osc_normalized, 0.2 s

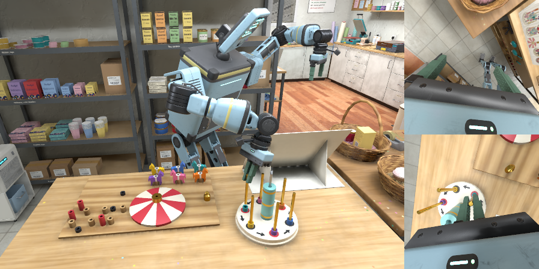R 543 -388 178, -8 -34 -94, -98 22 0, 9. L 422 418 380, 0 0 -100, 0 -100 0, 110. Base. Camera 966 -1044 727, -63 64 -44, 72 69 -2

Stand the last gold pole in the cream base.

[0.004, 0.002, -0.012, 0.000, 0.000, 0.000, 1.00, 0.000, 0.000, 0.000, 0.000, 0.000, 0.000, -1.00, 0.000, 0.000, 0.000]
